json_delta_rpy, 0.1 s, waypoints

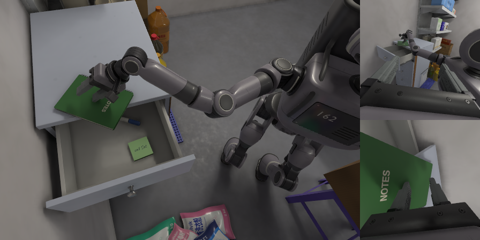R 459 -790 205, 43 -64 -64, 37 -52 77, 44. L 359 98 386, -16 -99 -7, -98 16 -6, 94. Camera 698 -406 767, -46 -13 -88, -43 90 9

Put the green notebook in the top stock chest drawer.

{"right": {"position": {"x": 16.1, "y": 0.0, "z": -7.4}, "rotation": {"roll": 0.4, "pitch": -0.2, "yaw": 0.1}, "grip": 0.48}, "left": {"position": {"x": 1.2, "y": -1.5, "z": -0.2}, "rotation": {"roll": 0.1, "pitch": 0.1, "yaw": 0.0}}}
